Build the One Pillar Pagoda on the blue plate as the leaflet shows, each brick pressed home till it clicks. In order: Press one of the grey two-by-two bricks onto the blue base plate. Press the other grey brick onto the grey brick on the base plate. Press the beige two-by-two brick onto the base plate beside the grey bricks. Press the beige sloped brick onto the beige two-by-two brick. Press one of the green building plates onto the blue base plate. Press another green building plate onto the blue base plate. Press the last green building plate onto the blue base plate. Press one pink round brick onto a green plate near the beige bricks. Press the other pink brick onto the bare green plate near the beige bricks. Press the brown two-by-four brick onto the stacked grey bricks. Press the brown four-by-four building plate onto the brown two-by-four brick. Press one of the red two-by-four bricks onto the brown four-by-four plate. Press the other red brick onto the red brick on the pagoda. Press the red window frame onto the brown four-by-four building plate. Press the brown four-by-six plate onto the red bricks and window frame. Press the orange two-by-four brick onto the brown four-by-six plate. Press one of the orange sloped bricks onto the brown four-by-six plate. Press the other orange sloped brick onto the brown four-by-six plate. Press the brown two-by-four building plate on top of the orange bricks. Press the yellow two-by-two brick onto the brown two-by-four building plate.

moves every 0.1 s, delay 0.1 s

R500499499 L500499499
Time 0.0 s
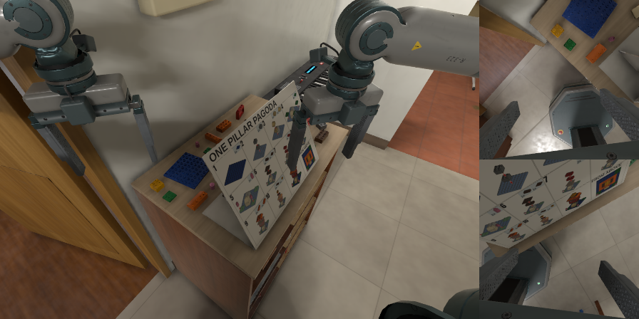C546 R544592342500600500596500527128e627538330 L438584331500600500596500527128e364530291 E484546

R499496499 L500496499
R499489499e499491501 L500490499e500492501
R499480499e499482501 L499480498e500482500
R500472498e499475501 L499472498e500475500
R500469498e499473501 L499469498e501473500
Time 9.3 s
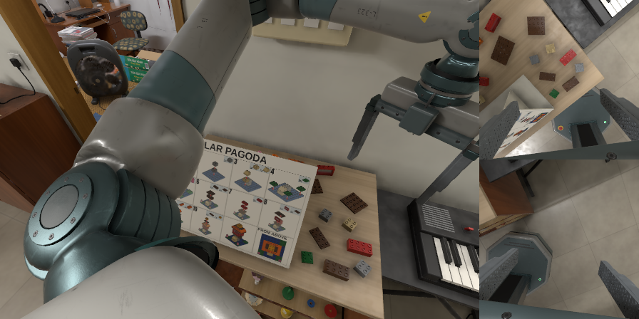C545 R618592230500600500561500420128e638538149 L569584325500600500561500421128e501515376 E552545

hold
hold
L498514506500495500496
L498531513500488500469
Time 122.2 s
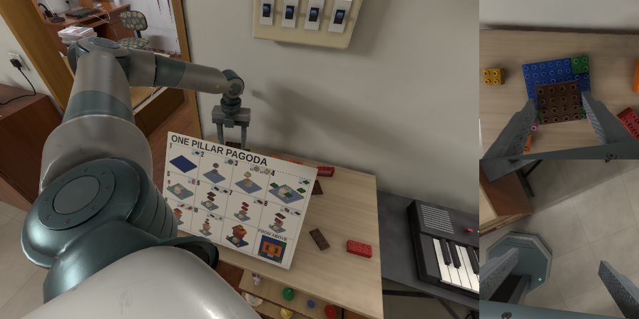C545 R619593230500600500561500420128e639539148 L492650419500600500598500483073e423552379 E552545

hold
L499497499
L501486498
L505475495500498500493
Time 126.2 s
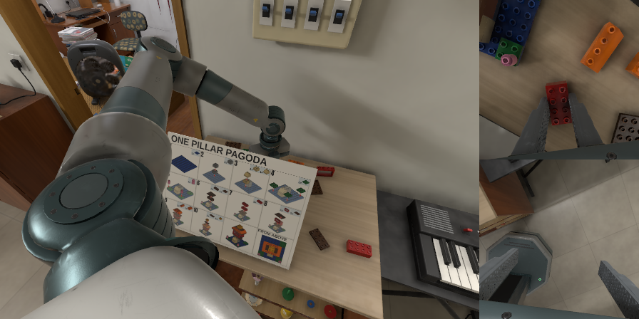C545 R618593230500600500561500420128e638539148 L523664390500600500593500535030e449554387 E552545

L484458516500485500500
L472455527500472500500
L462458537500459500500
L457464543500452500500
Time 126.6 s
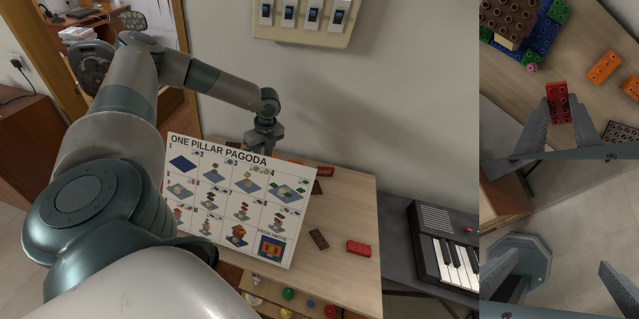C545 R618593230500600500561500420128e638539148 L517651396500600500584500554030e441550385 E552545

L454470547500449501500e468495489
L454475548500451501500e473496490
L457483545500459501500e479498492
L461493539501469501500e485502494
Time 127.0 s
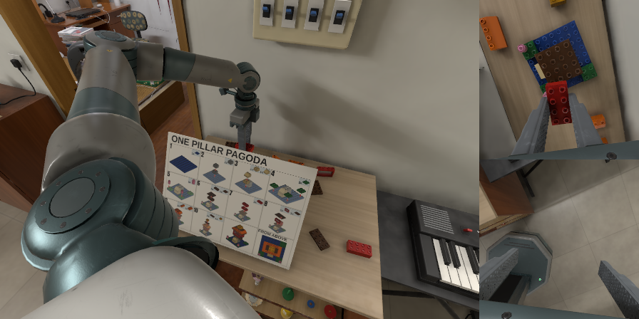C545 R619593230500600500561500420128e639539148 L501641413500600499539501592030e427549381 E552545

L472506527501482501500e493503497
L483516516e501503500
L493515506501498500500
hold
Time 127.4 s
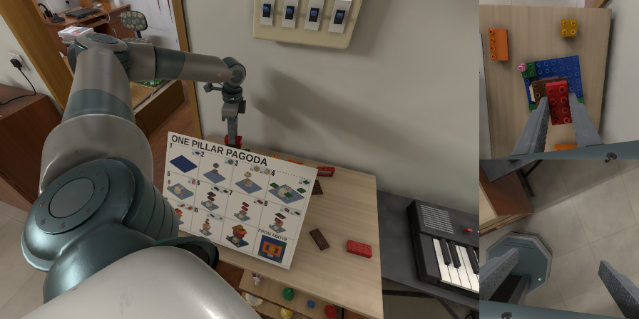C545 R619593230500600500561500420128e639539148 L492643422499600499518501598030e424550379 E552545

L500501499
hold
hold
hold
hold
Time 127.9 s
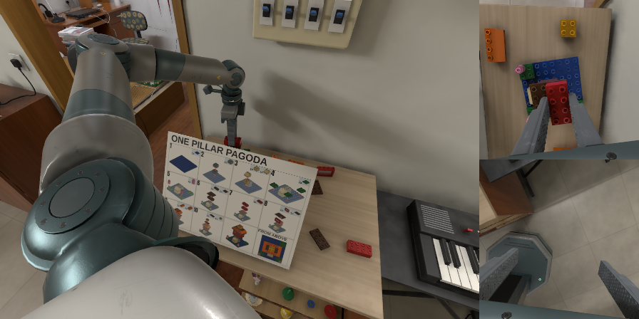C545 R619593230500600500561500420128e639538148 L492644422500600500518500598030e423550379 E552545

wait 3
L501500499
L501501499
L501502499
L500503499
L500503499
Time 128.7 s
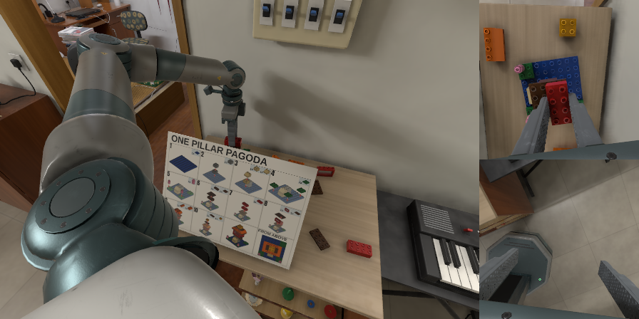C545 R619593230500600500561500420128e639538148 L492645422500600500518500598030e424550379 E552545

L500502499
hold
L501500498
L500500499
L500500500
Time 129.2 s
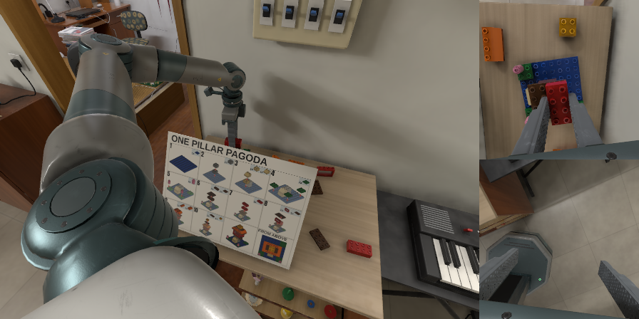C545 R619593230500600500561500420128e639538148 L493646423500600500518500598030e425550380 E552545

L498500500
L498500499
L498504498
L498508499
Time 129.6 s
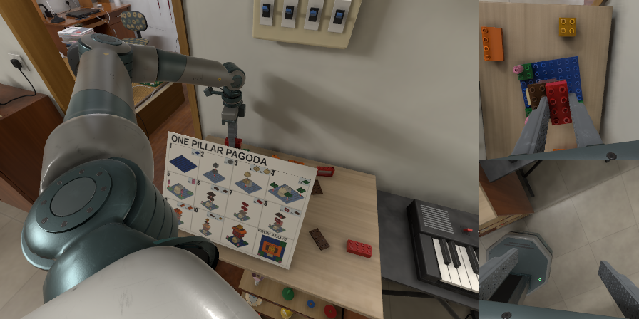C545 R619593230500600500561500420128e639539149 L492646423500600500518500598030e424550380 E552545

L497511499499500500500
L496514499
L496515499
hold
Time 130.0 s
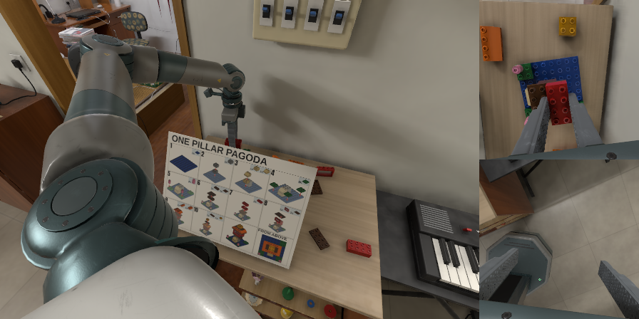C545 R619593230500600500561500420128e639539149 L493647424500600500518500598031e425551381 E552545

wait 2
L498506499
L499500499500500500500
L500499499
L500499498501500500510
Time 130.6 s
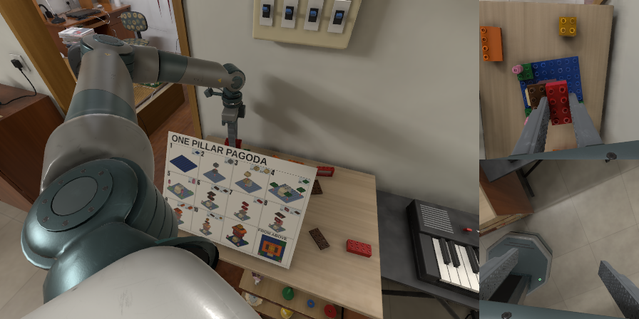C545 R619593230500600500561500420128e639539149 L493647423500600500518500598030e425551381 E552545

hold
hold
hold
L500497499
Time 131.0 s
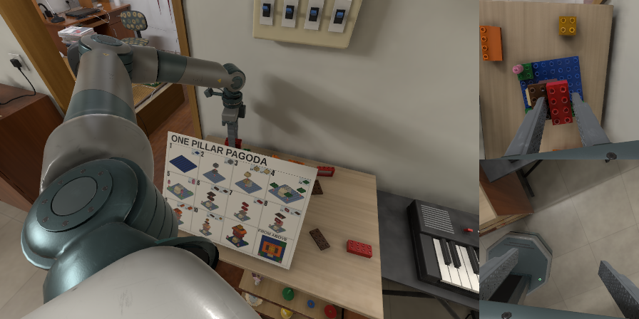C545 R619593230500600500561500420128e639538148 L493647422500600500518500598040e424550380 E552545

L503487497
L509476492
L522470479
L537471467500499500500
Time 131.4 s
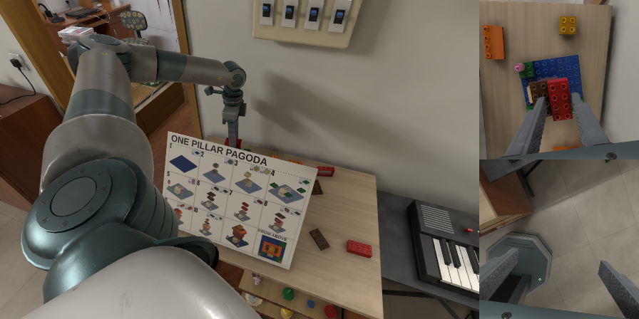C545 R619593230500600500561500420128e639538148 L494644422500600500518500598040e424550379 E552545

L548477457499498500500e527490510
L553483453499496500500e534489512
L554488452499495500500e538487512
L554491451500494500503
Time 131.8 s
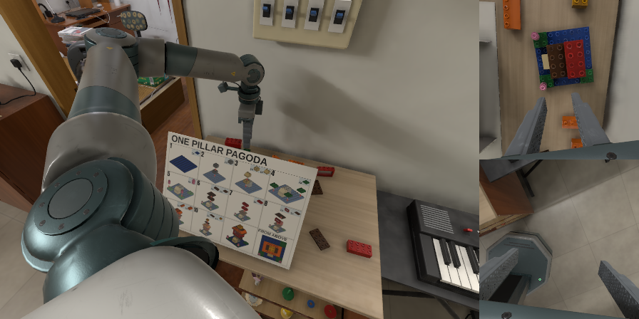C545 R619593230500600500561500420128e639539149 L508635409500600500515500599040e430547382 E552545

L554493451500494500500
L555494451500495500500
L555496451499496500500e556492509
L555497451499497499500e560490506
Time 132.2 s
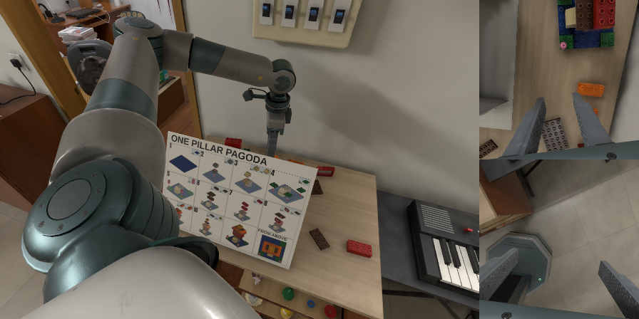C545 R619593230500600500561500420128e639538148 L527633393499600501509500600043e446543386 E552545

L554498450e560493504
L553499450500501499504e561495501
L552501449500503500500e565497498
L551504448500505500500e565499495
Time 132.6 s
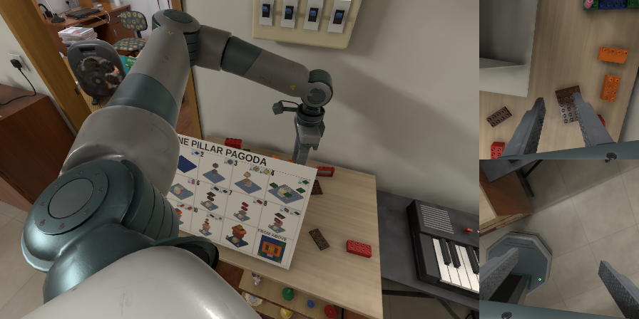C545 R618594230500600500561500420128e638539148 L547633376500600500506500600047e466541388 E552545

L549505446500507500500e567502491
L547508445500509499500e564502488
L544511443500510499500
L541515442499510499503
